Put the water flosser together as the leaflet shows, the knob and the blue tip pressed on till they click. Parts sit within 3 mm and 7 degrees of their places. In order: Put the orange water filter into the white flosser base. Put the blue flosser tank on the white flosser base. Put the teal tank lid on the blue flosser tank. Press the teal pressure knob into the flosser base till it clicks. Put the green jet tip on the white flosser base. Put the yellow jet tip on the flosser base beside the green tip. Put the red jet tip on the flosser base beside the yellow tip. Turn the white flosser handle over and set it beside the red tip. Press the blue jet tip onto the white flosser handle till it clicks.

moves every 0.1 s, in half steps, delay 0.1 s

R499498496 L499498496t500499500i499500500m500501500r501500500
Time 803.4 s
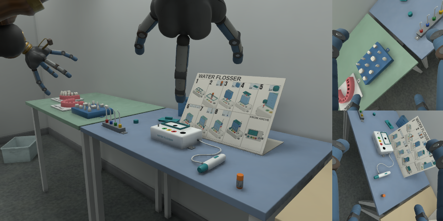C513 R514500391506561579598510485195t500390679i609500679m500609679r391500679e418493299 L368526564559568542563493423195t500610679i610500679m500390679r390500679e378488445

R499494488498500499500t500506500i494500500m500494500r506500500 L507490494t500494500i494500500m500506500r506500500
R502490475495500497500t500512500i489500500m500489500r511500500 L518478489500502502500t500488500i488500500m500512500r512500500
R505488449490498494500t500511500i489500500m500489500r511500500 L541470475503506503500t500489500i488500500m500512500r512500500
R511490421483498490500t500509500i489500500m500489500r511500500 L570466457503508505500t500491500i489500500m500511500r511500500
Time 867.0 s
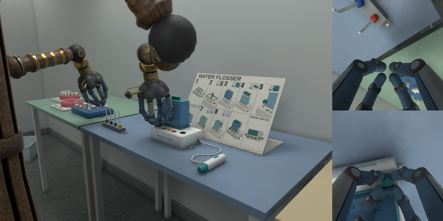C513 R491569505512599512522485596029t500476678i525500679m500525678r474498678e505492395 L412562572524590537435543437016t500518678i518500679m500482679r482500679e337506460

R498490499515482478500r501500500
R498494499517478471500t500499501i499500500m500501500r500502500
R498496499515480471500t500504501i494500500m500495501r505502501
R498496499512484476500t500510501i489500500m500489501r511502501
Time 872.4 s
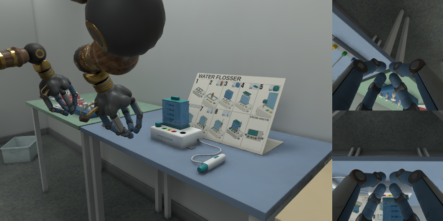C513 R469566456534588532496467594017t500481679i519500679m500518679r481500679e488487341 L389562523524590537435543437016t500518678i518500679m500482679r482500679e313506413

R508490498498496499500t500499500i501500500m500501500r499500500 L509488502502504500500
R522480496497490495500t500493500i507500500m500507500r493500500 L521474503504512501500
R548478494494480491500t500488500i512500500m500513500r488500500 L545468505507524504500
R572478490488472486500t500484499i517500500m500517500r483500500 L568468509512536507500
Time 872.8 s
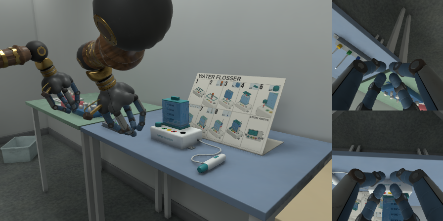C513 R473563456535588532490469595024t500478679i522500679m500521679r478500678e491485341 L393559524526589537431544443016t500518678i518500679m500482679r482500679e313507414

R588480490486466485500t500485499i516500500m500516500r484500500 L586472513517544508500
R594484488483462484500 L591480516518546508500
R596486488483462484500t500495500 L591486516518546508500
R594488488483462484500 L588494514520544507500
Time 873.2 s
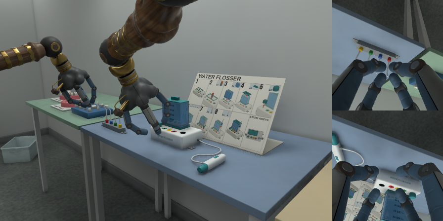C513 R493560454537587532462483591057t500461678i538500679m500538679r462500678e505470341 L413554528532586539414544474016t500518678i518500679m500482679r482500679e318510425

R592490487483462484500 L582502514520540507500
R592492487483464482500m500501500 L570510515516534506500
R592496489483464482500 L547514515509522504500
R595498490483462484500e539418525 L524516512504510501500
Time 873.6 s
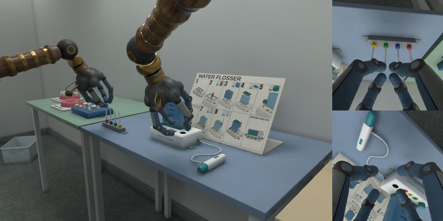C513 R514558452540586532436501577059t500460679i540500679m500539679r461500678e518451343 L431555531538583540408540505016t500518678i518500679m500482679r482500679e326512434

R594500488483462484500e537416530 L508510506
R590502487483464484500e526434530
R580508490484468486500e511470512
R568510491486474487500e499502494
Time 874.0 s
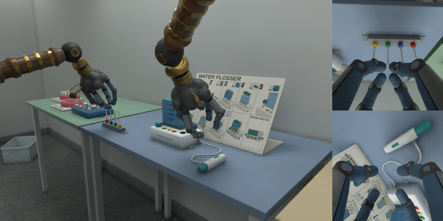C513 R535559450541585532418519555060t500460679i540500679m500540679r460500678e525435348 L433557532539583539408539508016t500518678i518500679m500482679r482500679e328512436

R546512492489482490500e494516491
R524512496495490495500e495516495
R508508498e496514499
R500500500500500498500
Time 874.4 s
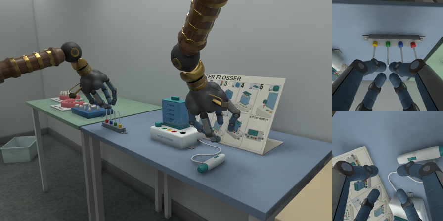C513 R544562449542585532414526543060t500460679i540500679m500540679r460500678e525436346 L433557532539583540408539508016t500518678i518500679m500482679r482500679e328512436

hold
hold
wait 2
R496498499 L498500499
hold
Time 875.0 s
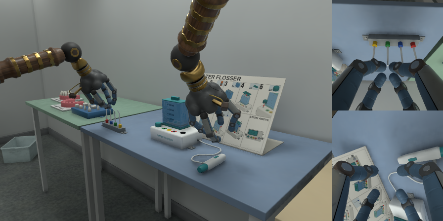C513 R544562449542585532414527543060t500460679i540500679m500540679r460500678e524436346 L433557532539583540408539508016t500518678i518500679m500482679r482500679e328512436

R496498499
hold
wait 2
L501506504502500500500
L504516507
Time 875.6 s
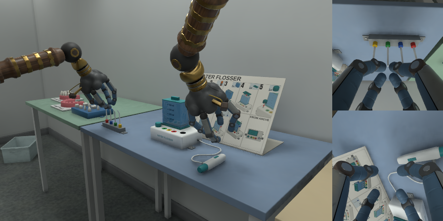C513 R544562449542585532414527543060t500460679i540500679m500540679r460500678e524437346 L433557532539583540408539508016t500518678i518500679m500482679r482500679e327512436

L509526512
L513532517
L510526514
L506516509
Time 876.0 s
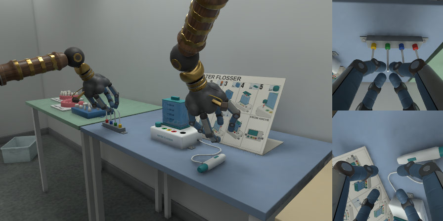C513 R544562448542585532414527543060t500460679i540500679m500540679r460500678e524437346 L435561534539583540408539508016t500518678i518500679m500482679r482500679e330512438

hold
hold
Lt500498500i498500500m500503500r503500500
Lt500496500i495500500m500505500r505500500
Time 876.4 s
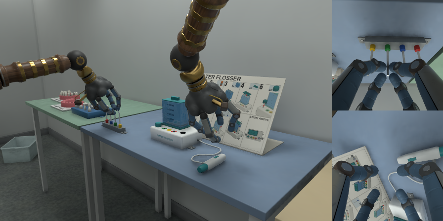C513 R544562449542585532414527543060t500460679i540500679m500540679r460500678e524437346 L437565536539583540408539508016t500518678i518500679m500482679r482500679e330512439

hold
Lt500496500i495500500m500505500r505500500
Lt500496501i495500500m500505500r505500500
Lt500496501i495500500m500505500r506500500
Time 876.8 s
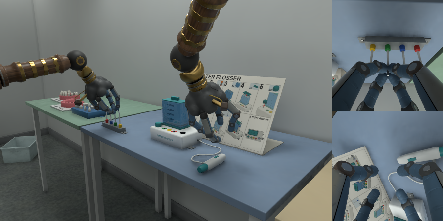C513 R544562449542585532414527543060t500460679i540500679m500540679r460500678e524437346 L437565536539583540408539508007t500514679i514500679m500487679r487500679e330512439

Lt500495499i494500499m500506499r507500499
Lt500497498i496500498m500504498r504500498
Lt500493497i490500495m500510495r509499495
Lt500491495i486500492m500514492r514499492
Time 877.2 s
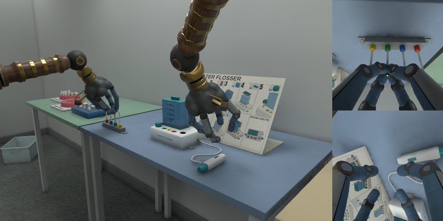C513 R544562449542585532414527543060t500460679i540500679m500540679r460500678e524437346 L437564536539583540408539508001t500510679i511500680m500490680r490501680e330512439

Lt500488494i483500490m500517490r517500490
hold
hold
L498484500
L500468500
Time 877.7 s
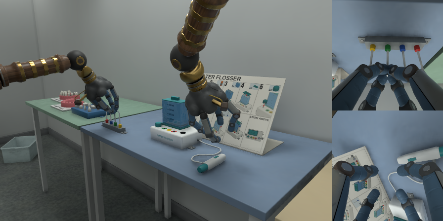C513 R544562449542585532414527543060t500460679i540500679m500540679r460500678e524437346 L437564536539583540408539508000t500509679i510500679m500491679r491500679e330512439

L511458503
L530454503
L559454487500502500500
L584458464
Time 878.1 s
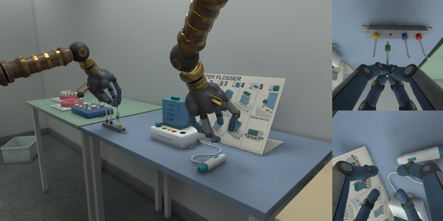C513 R544562448542585532414527543060t500460679i540500679m500540679r460500678e524437346 L442555536539583540408540508000t500509679i510500679m500491679r491500679e333513441

L594462449
L596466438500502498500
L594470432
L591474429
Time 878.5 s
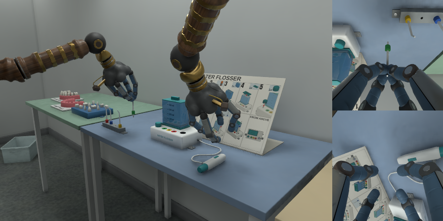C513 R544562449542585531414527543060t500460679i540500679m500540679r460500678e524437346 L460548526540583540409540509000t500509679i510500679m500491679r491500679e344512447

L588478426500502500500
L588484424
L585490422
L580498424
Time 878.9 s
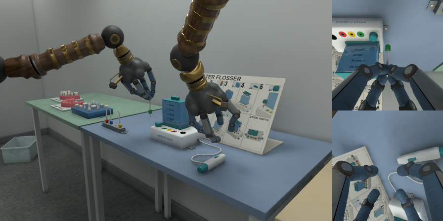C513 R544562449542585531414527543060t500460679i540500679m500540679r460500678e524437346 L484543508540583540409539510000t500509679i510500679m500491679r491500679e356510452

L561514439
L540528457500502498500
L517532477
L502528493
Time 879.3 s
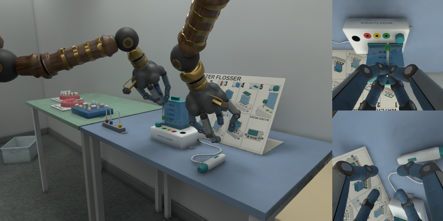C513 R544562448542585531414527543060t500460679i540500679m500540679r460500678e524437346 L497548496540582540409539510000t500509679i510500679m500491679r491500679e366508453

L496516501
hold
hold
hold
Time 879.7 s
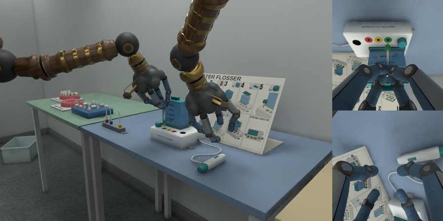C513 R544562449542585532414527543060t500460679i540500679m500540679r460500678e524437346 L497551496541582539409540511000t500509679i510500679m500491679r491500679e365508453

L496500501498500500500
L495502503
L495504505498500499500
L497508503
L498510499
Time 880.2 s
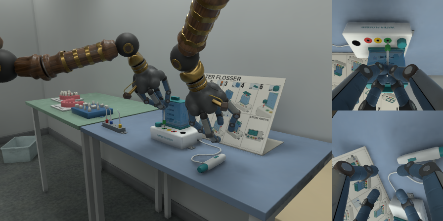C513 R544562449542585532414527543060t500460679i540500679m500540679r460500678e524437346 L496551496541583538409540510000t500509679i510500679m500491679r491500679e365508453

L498510499
L498510499
L496510499
L496508499
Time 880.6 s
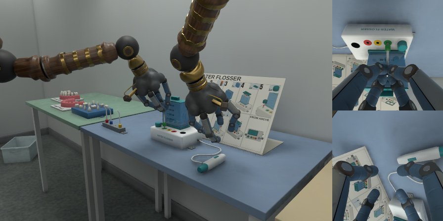C513 R544562449542585532414527543060t500460679i540500679m500540679r460500678e524437346 L497554496541583538409540510000t500509679i510500679m500491679r491500679e365508453

L498508500
L498506500
hold
hold
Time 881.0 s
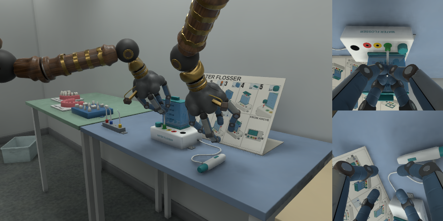C513 R544562449542585532414527543060t500460679i540500679m500540679r460500678e524437346 L497556496541583538409540510000t500509679i510500679m500491679r491500679e365508453

Lt500490494i484499491r514499492
Lt500495497i492499496m500508496r507500496
Lt500501500i501500500m500499500r500501500
Lr499500500
Lt500502500i502500500m500498500r499500500
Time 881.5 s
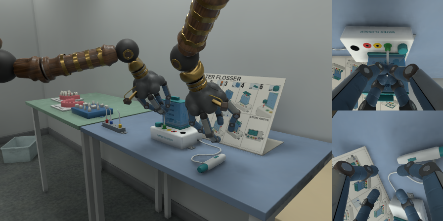C513 R544562449542585532414527543060t500460679i540500679m500540679r460500678e524437346 L496556496541583538409540510001t500510679i511500680m500489680r490501680e365508453

Li502500499m500498499r498500499
Lt500503499i503500499m500497499r497500499
Lt500504499i504500499m500496499r494500499
Li503500500r496500500
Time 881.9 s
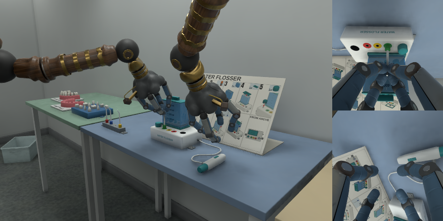C513 R544562449542585532414527543060t500460679i540500679m500540679r460500678e524437346 L496556496541583538409540510006t500512679i513500679m500487679r488500679e365508453

Lt500502500
hold
L493492498
L487480491
